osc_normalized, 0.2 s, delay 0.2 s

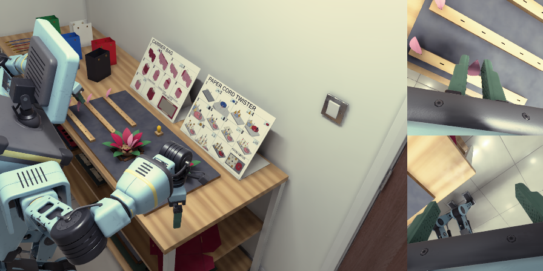R 420 -470 208, 0 0 -100, -35 -94 0, 110. L 425 355 133, 40 13 -91, 33 -94 1, 20. Base. Camera 15 -1089 1062, 49 62 -61, 82 -57 9

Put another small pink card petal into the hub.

[0.000, 0.000, 0.000, 0.000, 0.000, 0.000, -1.00, 0.094, -0.308, 0.008, 0.014, -0.019, 0.380, 0.65, 0.000, 0.000, 0.000]
